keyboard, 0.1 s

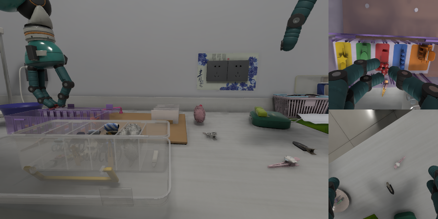R 226 -58 179, 0 100 0, -82 0 57, 126, tips 0 -75 146, 12 74 147, -12 74 147. L -286 51 411, 11 99 0, 99 -11 -6, 8, tips 0 16 145, 12 -13 147, -12 -5 146. Base. Head 34 10. Camera 885, 0 17 98, 100 0 0

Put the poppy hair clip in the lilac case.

L> a1 f3 q1 x8
